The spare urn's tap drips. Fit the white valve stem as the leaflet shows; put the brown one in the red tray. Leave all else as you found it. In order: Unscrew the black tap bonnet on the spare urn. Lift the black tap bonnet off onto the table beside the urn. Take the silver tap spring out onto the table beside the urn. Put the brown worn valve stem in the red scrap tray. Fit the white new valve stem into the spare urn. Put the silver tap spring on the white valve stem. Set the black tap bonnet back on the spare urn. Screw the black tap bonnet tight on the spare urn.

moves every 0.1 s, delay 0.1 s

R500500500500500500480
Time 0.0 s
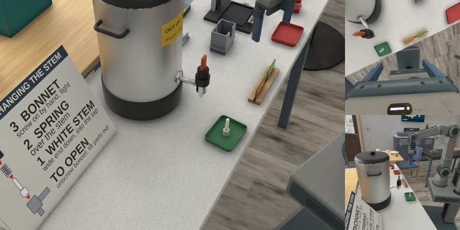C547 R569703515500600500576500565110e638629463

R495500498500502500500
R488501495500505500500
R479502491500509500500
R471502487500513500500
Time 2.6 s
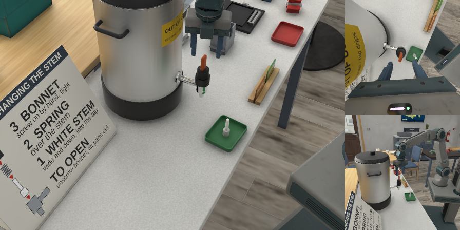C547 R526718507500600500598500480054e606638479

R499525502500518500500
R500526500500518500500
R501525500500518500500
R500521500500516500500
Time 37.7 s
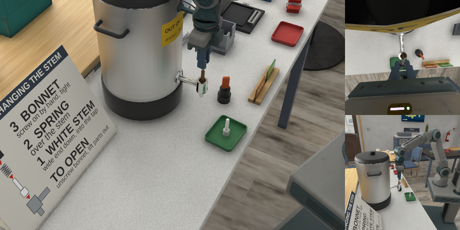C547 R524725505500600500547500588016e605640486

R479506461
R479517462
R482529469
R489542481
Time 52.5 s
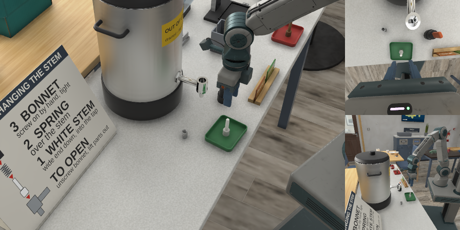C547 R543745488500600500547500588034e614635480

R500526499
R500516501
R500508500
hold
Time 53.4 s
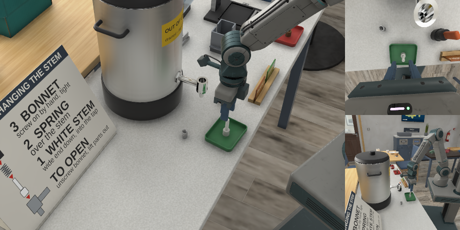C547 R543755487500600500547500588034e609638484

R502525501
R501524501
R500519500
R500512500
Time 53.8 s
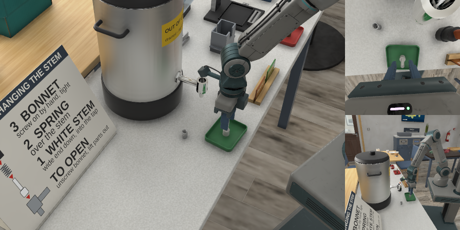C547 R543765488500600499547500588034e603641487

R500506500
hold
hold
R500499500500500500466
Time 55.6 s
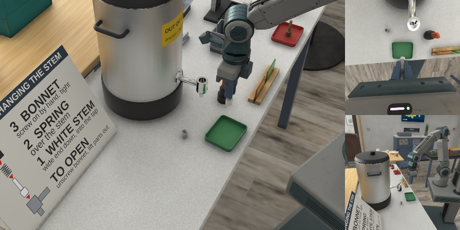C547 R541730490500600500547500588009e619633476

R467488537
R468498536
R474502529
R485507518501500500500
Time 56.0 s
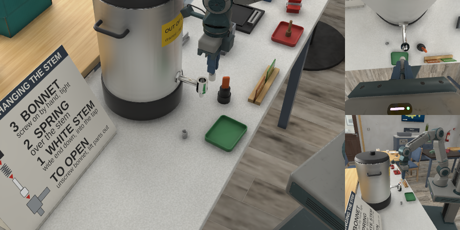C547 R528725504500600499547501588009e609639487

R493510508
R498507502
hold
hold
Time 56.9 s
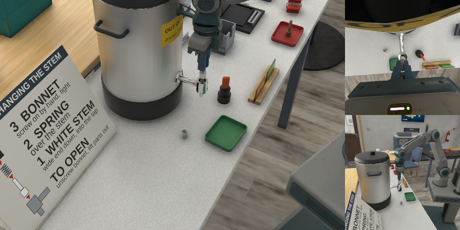C547 R525730508500600500547500588009e606641490

R500506500
R500505500
R500505500
R500504500
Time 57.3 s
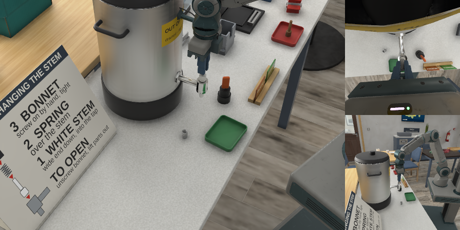C547 R525732508500600500547500588009e606641491

hold
hold
hold
R500506500
R500511500
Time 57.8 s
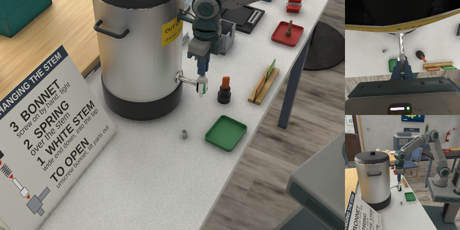C547 R525734508500600500547500588009e605641491

R500513500
R500511500
R500508500
R500506500
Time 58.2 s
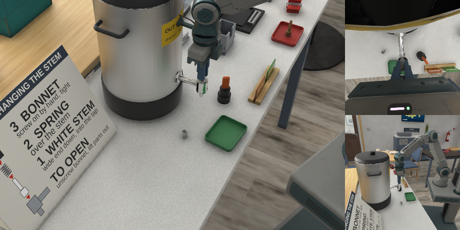C547 R525738508500600500547500588009e604642492

hold
hold
R501501500500500500521
hold
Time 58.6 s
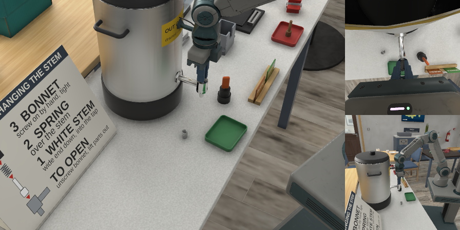C547 R525739508500600500547500588009e604642492

R500501501
hold
hold
hold
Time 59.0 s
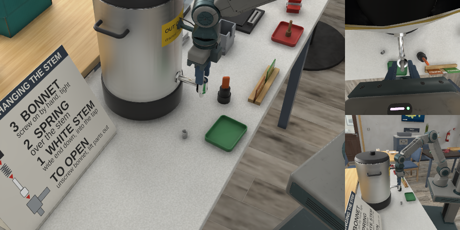C547 R525739508500600500547500588030e603643492

R500489500
R500477498
R496469491
R490470482500500500503
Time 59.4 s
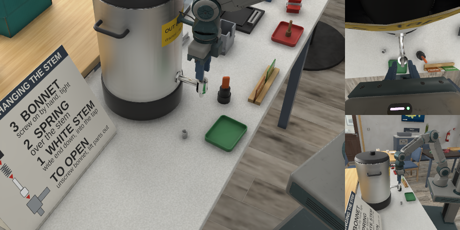C547 R524731506500600500547500588030e605641490

R483482470
R478496460
R478514460
R482528467
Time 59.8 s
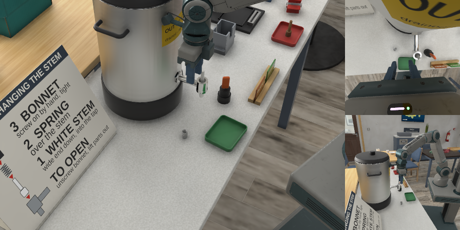C547 R516729491500600500547500588033e600642486

R489540480
R495547492
R499550499
R500549500
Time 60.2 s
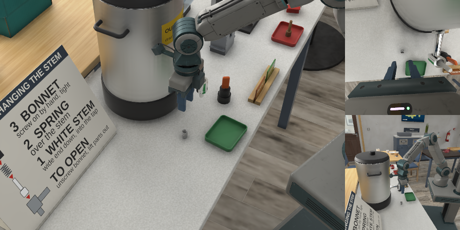C547 R513748486500600500547500588033e591648488

R501541500
R501532500
R501522500
R500514500
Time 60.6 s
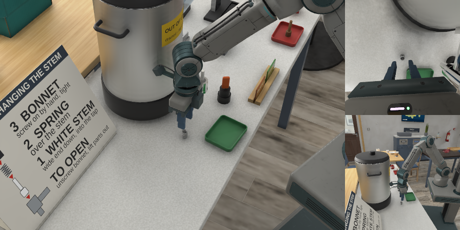C547 R513763486500600500547500588033e585653490

R500506501
R500502500
R500500500
hold
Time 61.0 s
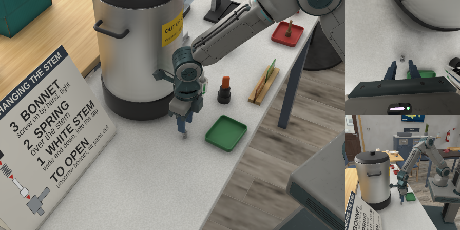C547 R513765486500600500547500588033e584653490

hold
R500507500
R500514500
R500518500e492509506
R500517500
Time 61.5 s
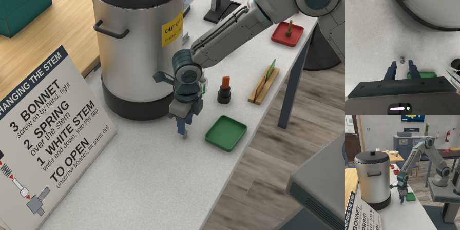C547 R513769486500600500547500588033e582656491

R500513500
R501508500
R501503500
hold
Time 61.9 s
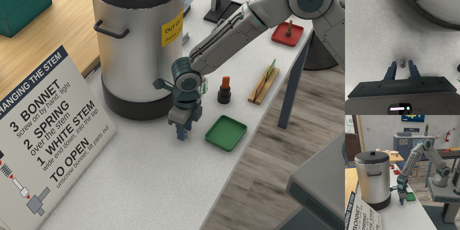C547 R513773486500600500547500588033e580657492

hold
R500500500500500500479
hold
hold
hold
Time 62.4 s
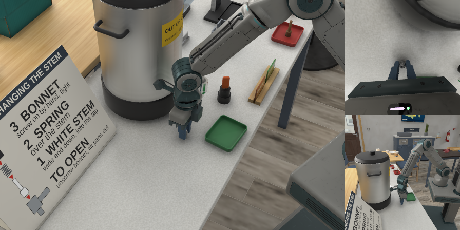C547 R513774486500600500547500588016e580658492

hold
R500500500500500500494
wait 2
R500488500
R500475500
R500462500
R500455500
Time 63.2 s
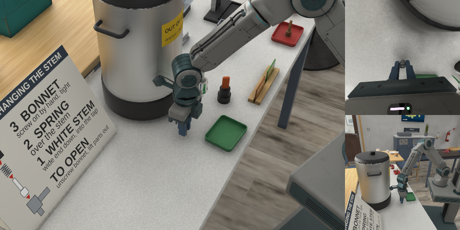C547 R513764486500600500547500588016e585653491

R500450500
R501448500
R501448500
R501448501
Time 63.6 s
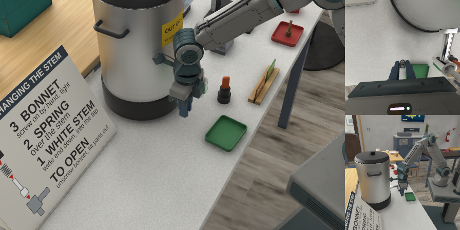C547 R513742486500600500547500588016e594646487

R504452509
R510458518
R517471531
R522486539
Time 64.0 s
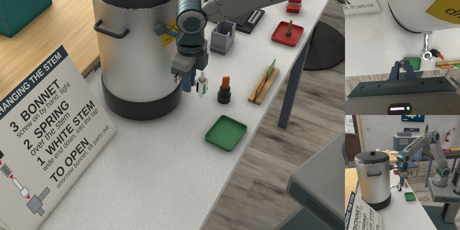C547 R516725491500600500547500588016e602641485

R521496538
R518500531
R511505520
R505508510
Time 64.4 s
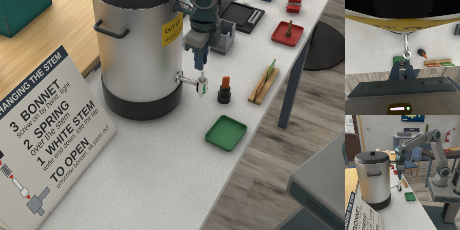C547 R524723506500600500547500588016e607639488

R501507503
hold
hold
hold
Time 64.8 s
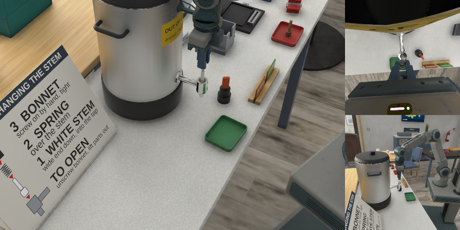C547 R525726508500600500547500588016e607640488

hold
R501502500
R501504500e500501505
R500505501
R500506501
R500507499
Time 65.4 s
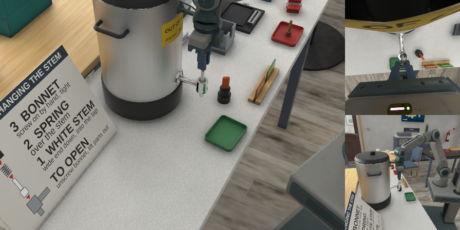C547 R525727508500600500547500588016e607640490

R500506499
hold
hold
R500500500
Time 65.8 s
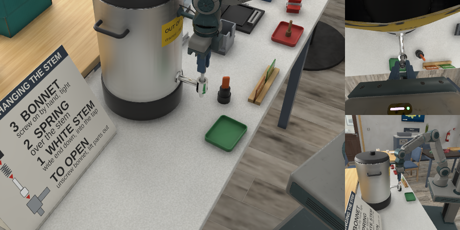C547 R525729508500600500547500588016e606640490

hold
R500501500
R500508500
R500516500
R500520501
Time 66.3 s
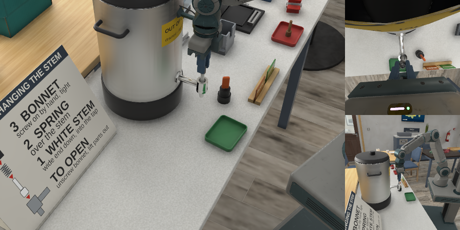C547 R525732508500600500547500588016e605641491

R501519500
R501514500
R500509500
R500505500
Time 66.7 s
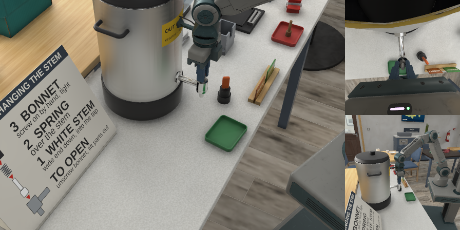C547 R525739508500600500547500588016e603642492

hold
hold
R500501501500500500516
hold
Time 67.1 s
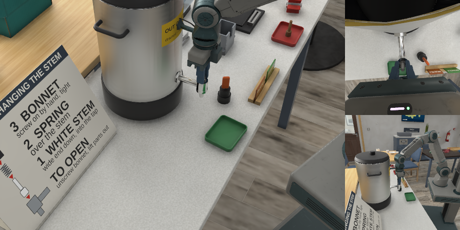C547 R525739508500600500547500588016e603642492

hold
hold
hold
hold
R500491500500496500500
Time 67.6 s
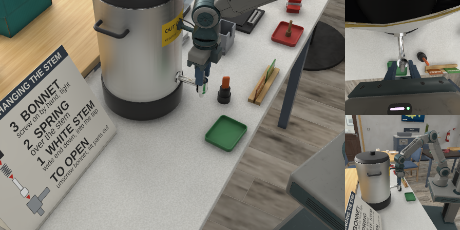C547 R525740508500600500547500588032e603643492

R500481500500491500500
R502473500500486500500
R504471502499483500520
R511477509499482500500
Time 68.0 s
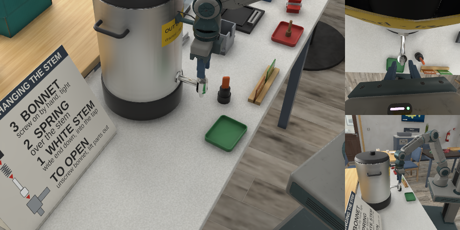C547 R526730508500600500530500596047e607640491

R519487516500482500500
R525495522500481499500
R527500523500481499500
R525505522500481500500
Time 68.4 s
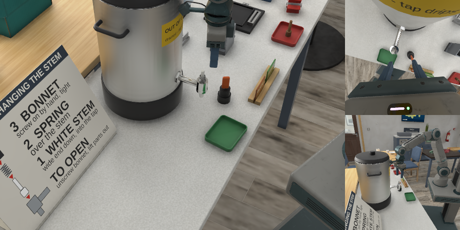C547 R537727518500600500498500600052e615638491

R522509519500481500500
R517515514500481500500
R513522511500481500500
R508528507500482500500
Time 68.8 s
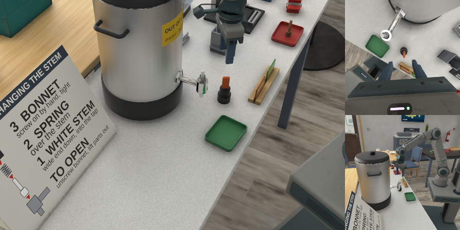C547 R543733523500600500473500596052e618638494

R505531504500482499500
R502530501500484499500
R500525500500487500500
R500519500
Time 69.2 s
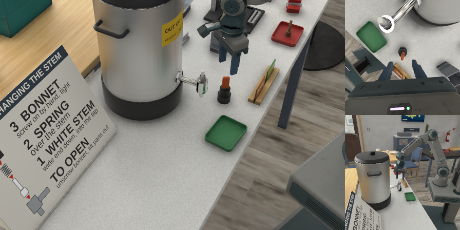C547 R544745524500600499451501587052e616641500

R500514500501497500500
R500508500
R500502500500500500500
hold
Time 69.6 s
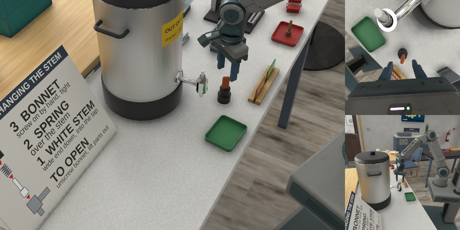C547 R544749524500600500449500586052e614642501

hold
hold
R500511500
R500522500
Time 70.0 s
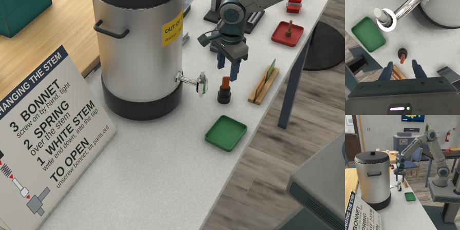C547 R544751524500600500449500586052e614643502

R500527501e492510514
R499526500
R500527500
R500526500
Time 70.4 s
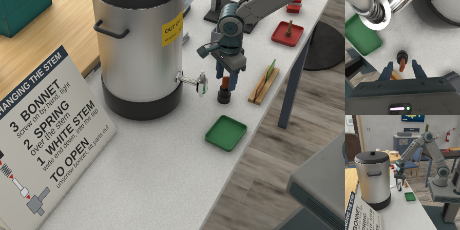C547 R544763524500600500449500586052e610647508

R500520500
R500513500
R500506500
hold
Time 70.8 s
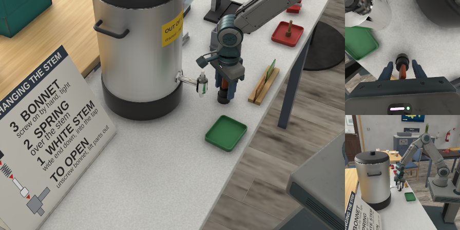C547 R544769524500600500449500586052e607650510

hold
R500500500500500500460
R500500500500500500460
R500500500500500500465
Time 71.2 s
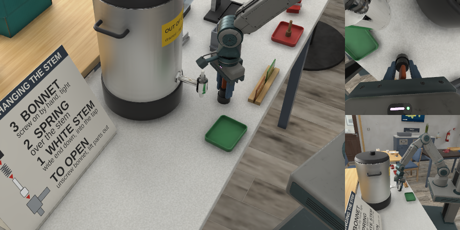C547 R544769524500600500449500586031e607650510

hold
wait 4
R500490500500496500500
R501480500500492500500
R501469500500488500500
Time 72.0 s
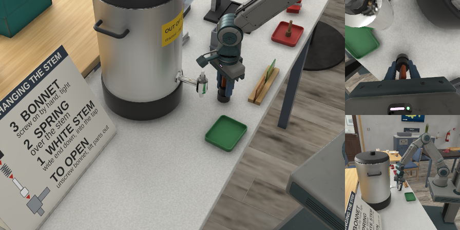C547 R544765524500600500444500583031e609648509

R500462500500484500500
R500459500500482500500
R500458500499482500500
R500458500499482500500
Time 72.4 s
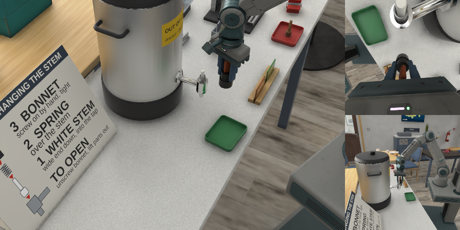C547 R544745525500600500423500563031e617643504

R500458500500482500500
R500458499500483500500
R499459499500483499500
R495464496500482500500
